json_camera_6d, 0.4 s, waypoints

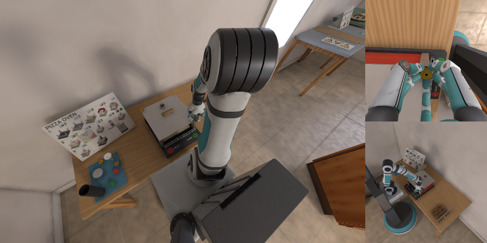R 84 -29 823, 0 56 83, -31 79 -53, 26, tips 0 -20 146, 20 -6 146, 12 18 147, -12 17 147, -19 -6 146. Base. Camera 845, 0 -56 -83
{"arm": {"position": [0.084, -0.029, 0.823], "rotation": [0.950, 0.259, -0.174, -0.311, 0.788, -0.531], "gripper": 0.026, "thumb": [0.000, -0.020, 0.146], "index": [0.020, -0.006, 0.146], "middle": [0.012, 0.018, 0.147], "ring": [-0.012, 0.017, 0.147], "little": [-0.019, -0.006, 0.146]}, "base": [0.000, 0.000, 0.000]}

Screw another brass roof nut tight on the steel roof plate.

{"arm": {"position": [0.085, -0.029, 0.824], "rotation": [0.606, 0.658, -0.446, -0.795, 0.503, -0.338], "gripper": 0.006, "thumb": [0.000, -0.008, 0.139], "index": [0.002, -0.001, 0.134], "middle": [0.000, 0.001, 0.134], "ring": [0.001, 0.000, 0.134], "little": [-0.001, 0.000, 0.134]}, "base": [0.000, 0.000, 0.000]}
